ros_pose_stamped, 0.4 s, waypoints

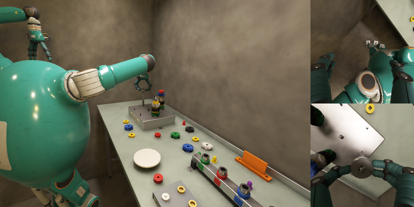R 588 -214 199, 0 0 -100, 0 100 0, 41, tips 0 -31 130, 12 27 130, -12 28 130. L 189 266 427, 0 0 -100, 0 -100 0, 126, tips 0 75 145, 12 -74 147, -12 -74 147. Base. Camera -442 -690 489, 89 32 -33, 35 -94 3
right_pose: {position: {x: 0.5877, y: -0.2143, z: 0.1987}, orientation: {x: 0.002, y: 1.000, z: -0.002, w: 0.000}}
right_gripper: {position: 0.0414}
right_thumb: {thumb_x: 0.0000, thumb_y: -0.0311, thumb_z: 0.1299}
right_index: {index_x: 0.0115, index_y: 0.0273, index_z: 0.1301}
right_middle: {middle_x: -0.0115, middle_y: 0.0276, middle_z: 0.1304}
left_pose: {position: {x: 0.1894, y: 0.2657, z: 0.4270}, orientation: {x: 1.000, y: 0.000, z: 0.000, w: 0.001}}
left_gripper: {position: 0.1261}
left_thumb: {thumb_x: 0.0000, thumb_y: 0.0751, thumb_z: 0.1454}
left_index: {index_x: 0.0115, index_y: -0.0740, index_z: 0.1466}
left_middle: {middle_x: -0.0115, middle_y: -0.0740, middle_z: 0.1465}
base: {forward: 0.0000, left: 0.0000, turn_left: 0.000}

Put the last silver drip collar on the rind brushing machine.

right_pose: {position: {x: 0.5889, y: -0.2145, z: 0.1592}, orientation: {x: 0.002, y: 0.999, z: 0.005, w: 0.044}}
right_gripper: {position: 0.0271}
right_thumb: {thumb_x: 0.0000, thumb_y: -0.0170, thumb_z: 0.1247}
right_index: {index_x: 0.0115, index_y: 0.0157, index_z: 0.1258}
right_middle: {middle_x: -0.0115, middle_y: 0.0159, middle_z: 0.1261}
left_pose: {position: {x: 0.1894, y: 0.2658, z: 0.4270}, orientation: {x: 1.000, y: 0.000, z: 0.000, w: 0.002}}
base: {forward: 0.0000, left: -0.0003, turn_left: 0.000}
